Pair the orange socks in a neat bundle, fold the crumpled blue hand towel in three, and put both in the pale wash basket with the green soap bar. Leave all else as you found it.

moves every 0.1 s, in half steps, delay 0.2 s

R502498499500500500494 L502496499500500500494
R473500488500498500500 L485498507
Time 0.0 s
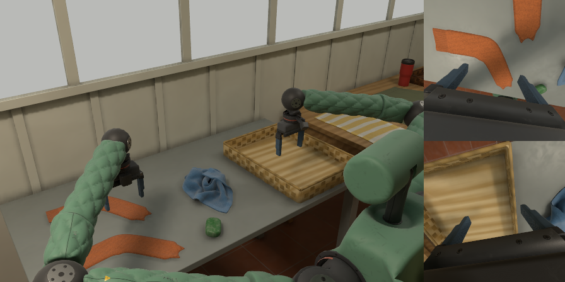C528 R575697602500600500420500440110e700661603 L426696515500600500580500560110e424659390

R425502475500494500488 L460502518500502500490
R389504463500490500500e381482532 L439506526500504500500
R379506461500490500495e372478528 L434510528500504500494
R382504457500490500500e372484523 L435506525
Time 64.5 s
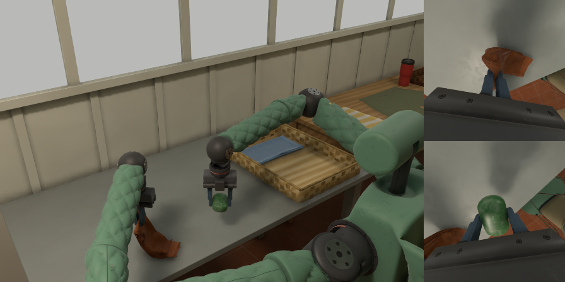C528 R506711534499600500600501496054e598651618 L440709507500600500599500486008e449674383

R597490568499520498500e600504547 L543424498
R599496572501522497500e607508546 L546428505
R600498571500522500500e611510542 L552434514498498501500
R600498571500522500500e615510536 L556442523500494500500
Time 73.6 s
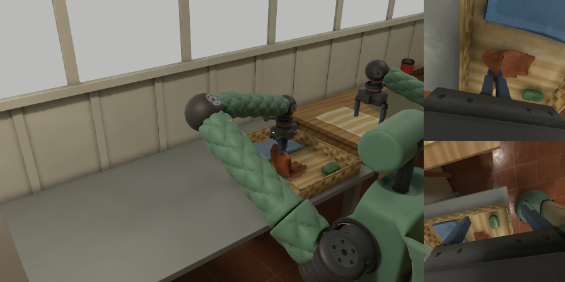C528 R663681638500600500558500419110e770681600 L571710618500600500581500558008e493621523

L544522528484500523500e599510573
L537526523486500522500
L532526518489500520500
L526532514489500518500
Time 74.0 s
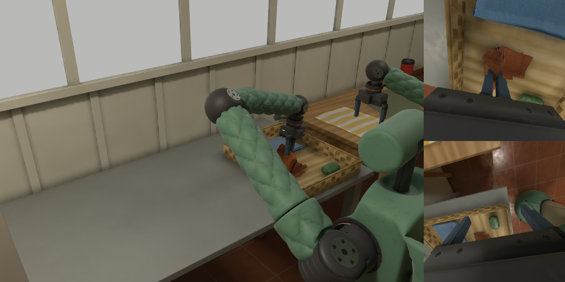C528 R663682638500600499558500419110e770681600 L579714624486598489580518557008e510621536

L524536513488500517500
L521538512488500517500e573536550
L520534511490500516500
L513520505494500511500
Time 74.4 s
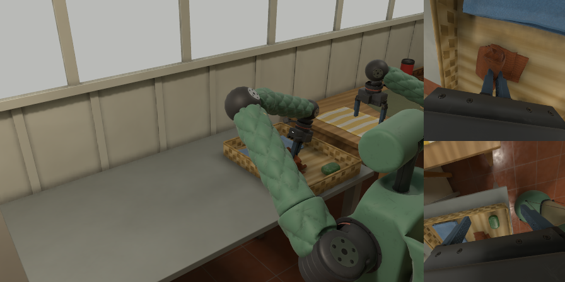C528 R663681638500600500558500419110e769681600 L585721628473594480577534555008e525625546

hold
hold
hold
hold
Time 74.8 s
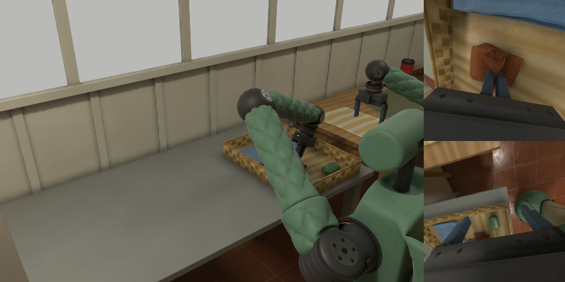C528 R663681638500600500558500419110e769681601 L588726630466590475573543553008e533628551

hold
L502498499502500499513
L502496499502502499533
hold
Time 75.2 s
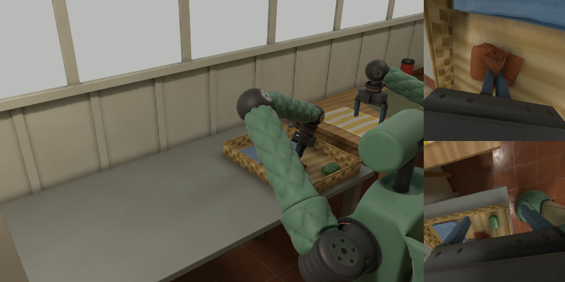C528 R663681638500600500558500419110e770681600 L588726630466591475574542553008e533628551

L502490499
L511464504503500497500
L516436506506500493500e504486494
L508422499508500490500e493476484
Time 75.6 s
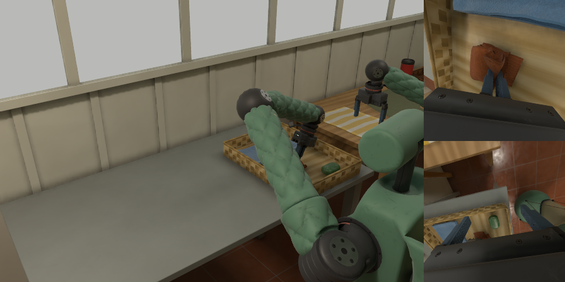C528 R663681638500600500558500419110e770681600 L588726630466591476574542552008e533628551

L496424486508500490512e476474476
L478432471508498488500e456474465
L464438455508498488511
L448444440509500487500
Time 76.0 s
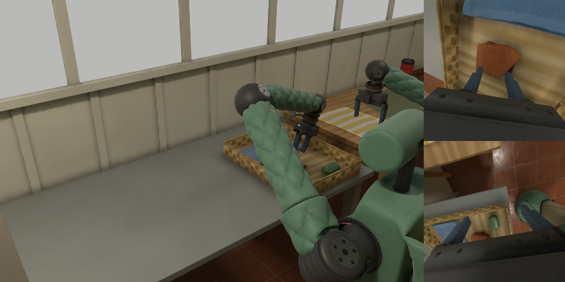C528 R663681638500600500558500419110e769681601 L590712630471594481577535554052e530621546

L439450429509500487512e410474433
L429452420509500485500e403476421
L427454417509500485512e403482417
L425454418509500487500e405490412
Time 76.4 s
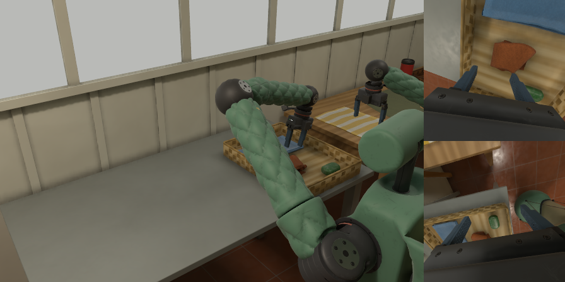C528 R663681638500600500558500419110e769681601 L580701619480597487579524556075e513613532

L425452418508500488511e407494406
L427454417508500488500e413500406
L427454417507500486512e414506398
L427454417507500486500e417512395
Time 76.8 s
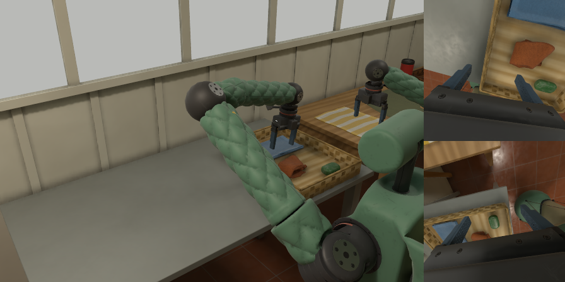C528 R663681638500600500558500419110e770681600 L565692602490599494581512557099e492608510

L431456421508500488500e426516400
L455470450506500493500
L484488479
hold
